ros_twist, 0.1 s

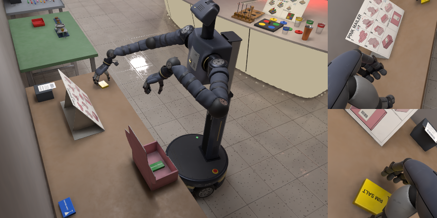R 664 -421 840, 0 0 -100, 93 37 0, 84, tips 15 -3 124, 21 97 126, 4 96 125, -12 97 121, -28 97 106. L 422 193 1143, 0 1 -100, -82 57 0, 40, tips 15 -20 124, 21 -75 126, 4 -75 126, -12 -75 122, -27 -77 109. Base. Camera 741 1388 2045, -23 -73 -64, -96 28 3

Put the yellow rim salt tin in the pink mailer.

right_twist: {linear: {x: 0.003, y: 0.001, z: -0.061}, angular: {x: 0.00, y: 0.00, z: 0.00}}
right_gripper: {position: 0.084}
right_thumb: {thumb_x: 0.000, thumb_y: 0.000, thumb_z: 0.000}
right_index: {index_x: 0.000, index_y: 0.000, index_z: 0.000}
right_middle: {middle_x: 0.000, middle_y: 0.000, middle_z: 0.000}
right_ring: {ring_x: 0.000, ring_y: 0.000, ring_z: 0.000}
right_little: {little_x: 0.000, little_y: 0.000, little_z: 0.000}
left_twist: {linear: {x: 0.000, y: 0.000, z: 0.000}, angular: {x: 0.00, y: 0.00, z: 0.00}}
left_gripper: {position: 0.040}
left_thumb: {thumb_x: 0.000, thumb_y: 0.000, thumb_z: 0.000}
left_index: {index_x: 0.000, index_y: 0.000, index_z: 0.000}
left_middle: {middle_x: 0.000, middle_y: 0.000, middle_z: 0.000}
left_ring: {ring_x: 0.000, ring_y: 0.000, ring_z: 0.000}
left_little: {little_x: 0.000, little_y: 0.000, little_z: 0.000}
cmd_vel: {linear: {x: 0.000, y: 0.000}, angular: {z: 0.00}}
